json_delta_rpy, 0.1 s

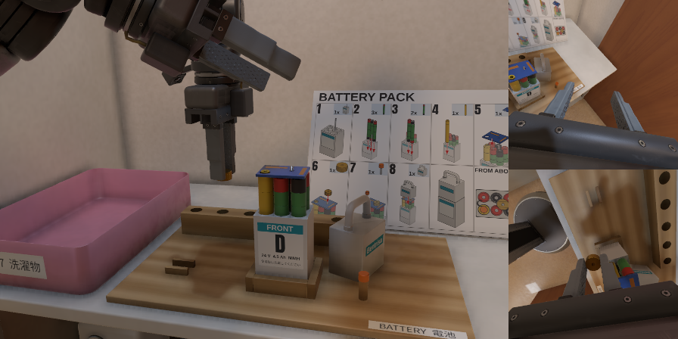R 425 -170 1004, 0 0 -100, 95 -30 0, 23. L 252 -248 1149, 28 -82 -50, -87 -44 22, 60. Camera -197 -267 1178, 96 8 -27, 7 -100 -4

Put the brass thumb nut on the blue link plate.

{"right": {"position": {"x": 1.8, "y": -9.2, "z": 13.4}, "rotation": {"roll": 0.1, "pitch": 0.0, "yaw": 6.9}, "grip": 0.16}}
